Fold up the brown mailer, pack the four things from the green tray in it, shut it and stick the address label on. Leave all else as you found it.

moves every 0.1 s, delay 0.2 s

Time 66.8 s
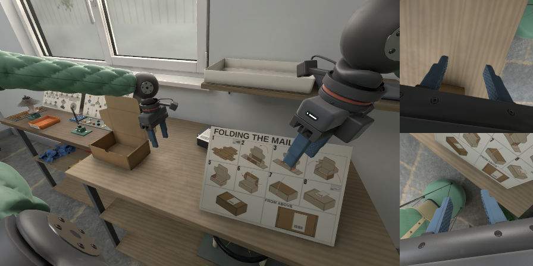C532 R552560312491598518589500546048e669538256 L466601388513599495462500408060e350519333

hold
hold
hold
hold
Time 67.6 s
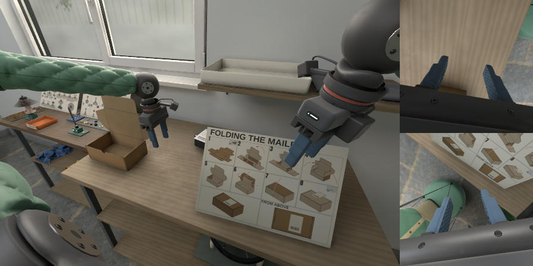C532 R552560312491598518589500546048e669538256 L467602388513599495462500408060e350520333

Le498517507
Le496529509
Le495534509
Le496533509
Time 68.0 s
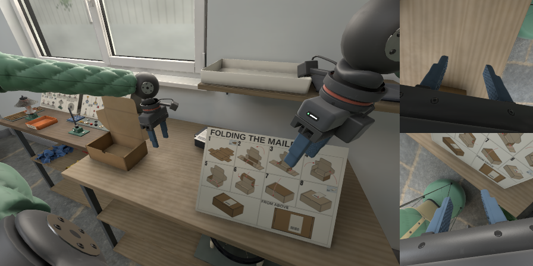C532 R552560312491598519589500546048e669538256 L467601388513599495462500408060e349524334

Le497532509
Le498530509
Le498528508
Le498526507
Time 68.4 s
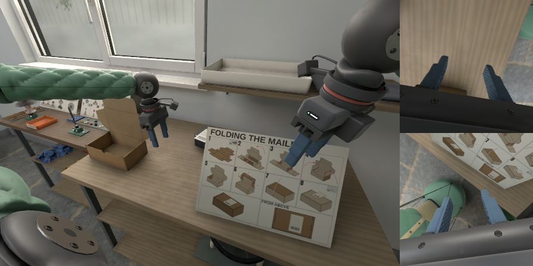C532 R552560312491598519589500546048e669538256 L467601388513599495462500408060e347534335

Le500526508
Le500523507
Le501520507
Le502518507
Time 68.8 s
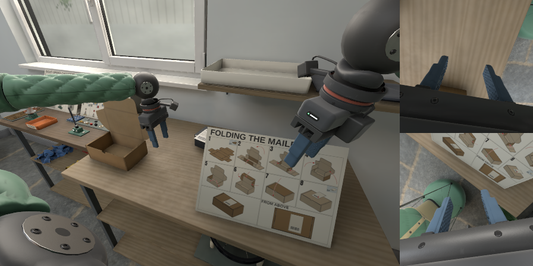C532 R552560312491598519589500546048e669538256 L467601388513599495462500408060e346541336

Le501517506
Le503517507
hold
Le501514505
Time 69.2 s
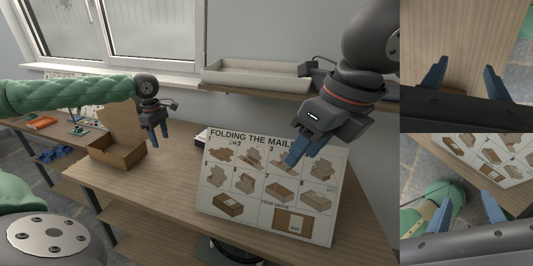C532 R552560312491598519589500546048e669538256 L467602388513599495462500408060e345548337

hold
Le503512506
Le503512506
hold
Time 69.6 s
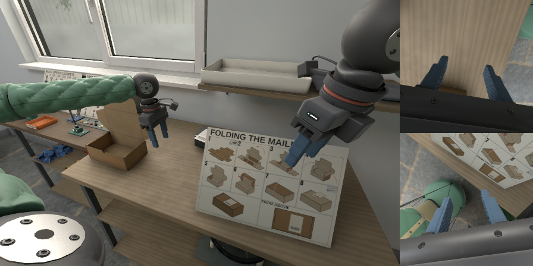C532 R552560312491598519589500546048e669538256 L467601388513599495462500408060e345551337

Le503511506
hold
Le502509505
hold
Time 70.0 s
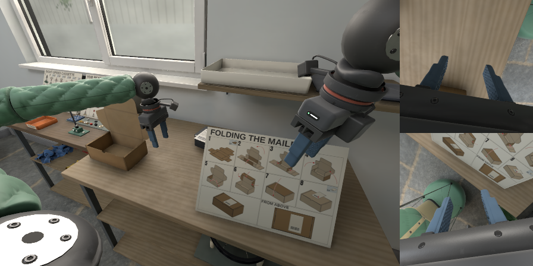C532 R552560312491598519589500546048e669538256 L467601388513599495462500408060e345554338

Le502509505
hold
hold
Le502506505
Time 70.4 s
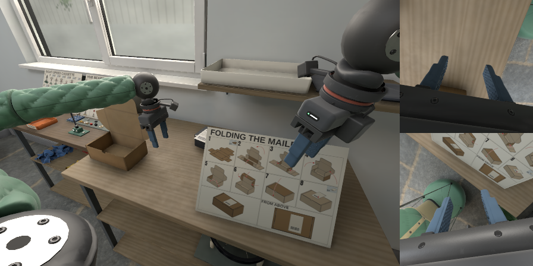C532 R552560312491598518589500546048e669538256 L467601388513599495462500408060e345556338

hold
Le502507505
hold
Le502506505
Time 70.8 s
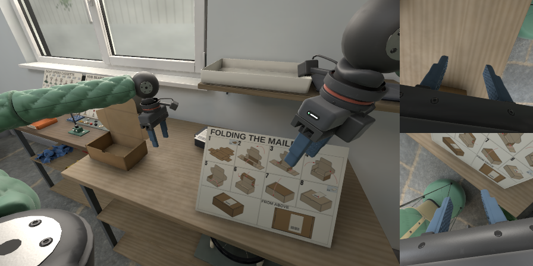C532 R552560312491598519589500546048e669538256 L467601388513599495462500408060e345558338

hold
hold
hold
L520513503498499493500
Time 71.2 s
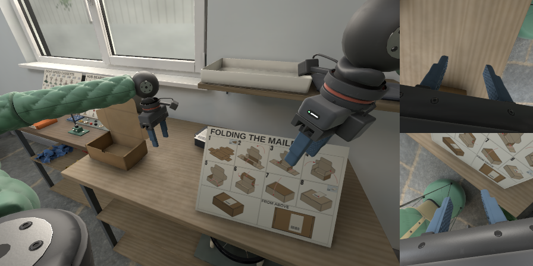C532 R552560312491598519589500546048e669538256 L467601388513599495462500408060e345559339

L540526507496499486500
L551529510496499487500
L552523511497499491494
L553521511498500494500e535511542
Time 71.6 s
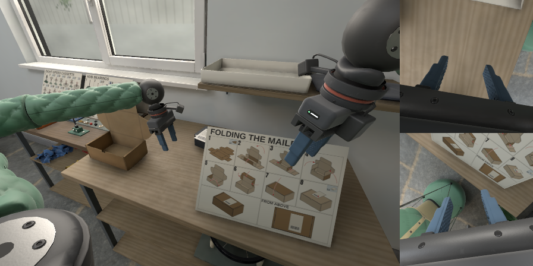C532 R552560312491598519589500546048e669538256 L480610391527596490463501407060e350561345

Re500502502 L553520511498500497500e539510542
L552519509
L551519508500499501500
L552519508501498502500
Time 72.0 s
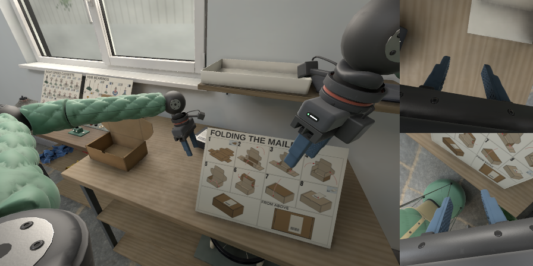C532 R552560312491598518589500546048e669538256 L503620395531594487463499407054e366566362

L551518507502498504500
L550516506502498505500e557512536
L551514506502498506500e559511534
L551510508503498507500e563508532
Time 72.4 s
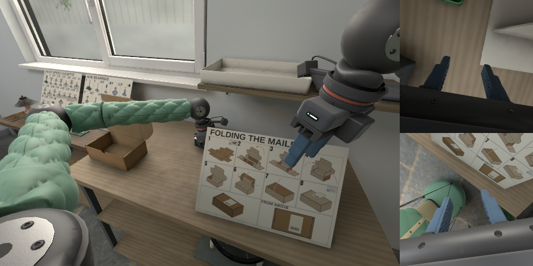C532 R552560312491598518589500546048e669538256 L524629398526596489466498406054e387572377

L552508509503498507500
L552505510503499507500
L555502512503499507500
L554500513504499507500
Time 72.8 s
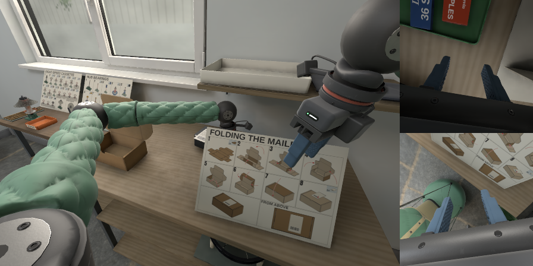C532 R552560312491598518589500546048e668538256 L547633403516598492468498405054e413574389

L553499513504499506500e569499515
L552499513503499506500e567498511
L552499514503499506500e567499507
L549502513503499505500e564500504
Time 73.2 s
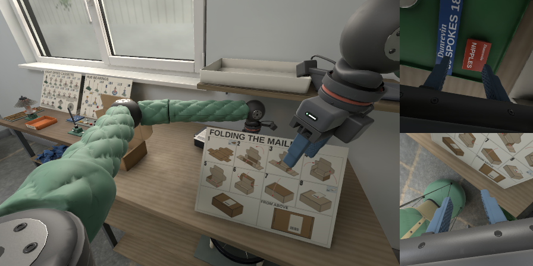C532 R551560312491598518589500546048e668537256 L569634409507600497469499405054e440574395

L539504511503499504500
L523503506
L507499501501500501500
L499497499
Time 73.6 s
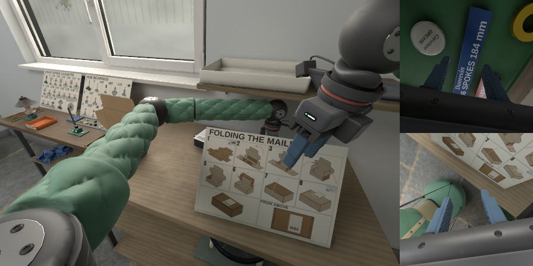C532 R551560312491598518589500546048e667537256 L586636413500600499471500404054e460573395

hold
hold
hold
L501500499
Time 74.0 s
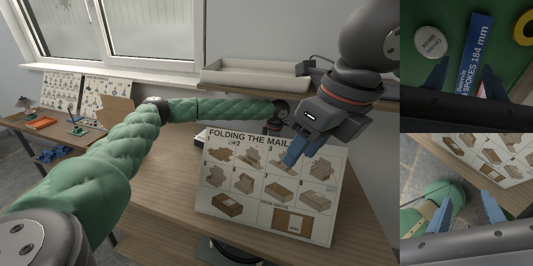C532 R551560312491598519589499546048e668537256 L586635413500600500471500404054e461573396

hold
hold
hold
L490503498500499500506
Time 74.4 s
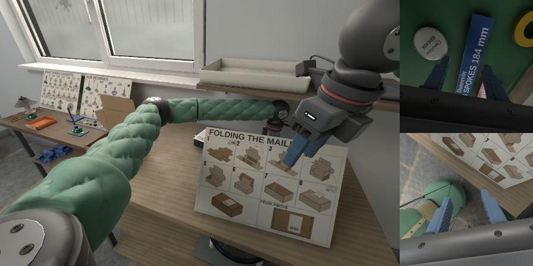C532 R551560312491598518589500546048e667537256 L586636413500600500470500404054e461573395

L482509496
L485514497
L494515498
L500512498
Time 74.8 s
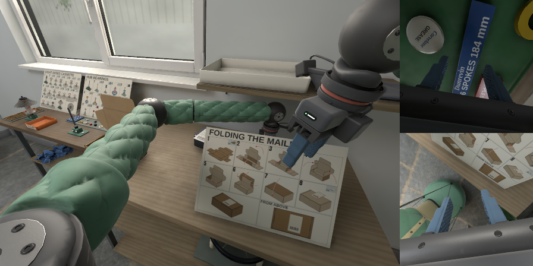C532 R551560312491598519589500546048e668537256 L581640413500600500471500404060e456575395

L500508499501500500500
L500503499
hold
hold
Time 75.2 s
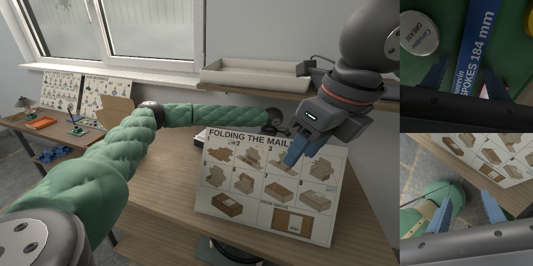C532 R551560312491598519589500546048e667537256 L581644413500600500471500404060e455577395

L500498499500500500462
hold
hold
hold
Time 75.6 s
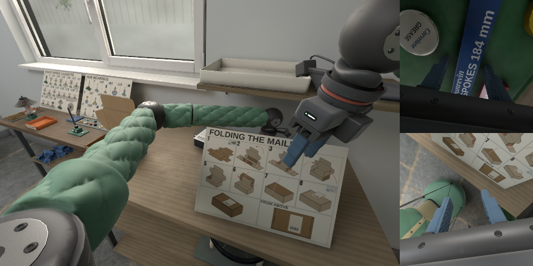C532 R551560312491598519589500546048e668537256 L581644413500600500471500404036e456577395

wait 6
L500498498
L500497498
hold
hold
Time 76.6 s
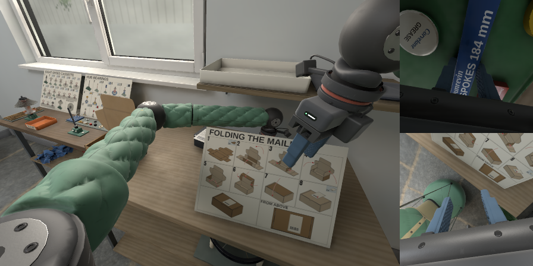C532 R551560312491598518589500546048e668537256 L581644412500600500471500404033e455577395

L500487499
L497477498500500499500
L480475494501500495500e476493500
L461479489502500491500e448497497
L449484487502500489500e435500493
